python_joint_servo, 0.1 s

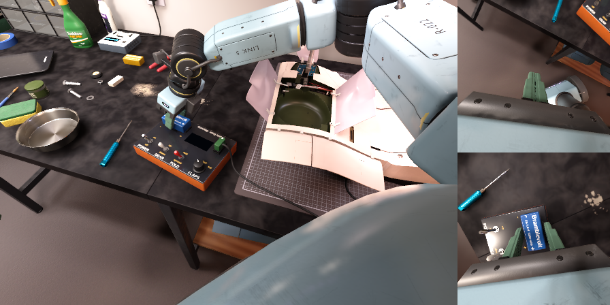R joints 91 38 -108 94 -102 54 34, 547 -166 914, 33 17 -93, 45 -89 0, 43. L joints 52 52 -48 135 -118 95 32, 393 189 1000, 39 -17 -90, -57 -82 -9, 0. Torso joints 297. Camera 86 -41 1324, 54 -34 -77, -53 -85 0
right.servo_j([1.595, 0.672, -1.880, 1.633, -1.789, 0.946, 0.586])
right.gripper.move(0.043)
left.servo_j([0.900, 0.911, -0.832, 2.358, -2.063, 1.658, 0.559])
left.gripper.move(0.000)
torso.move(0.297)

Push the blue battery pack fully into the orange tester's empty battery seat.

right.servo_j([1.598, 0.670, -1.878, 1.633, -1.785, 0.949, 0.585])
left.servo_j([0.899, 0.912, -0.833, 2.359, -2.063, 1.657, 0.559])
left.gripper.move(0.005)
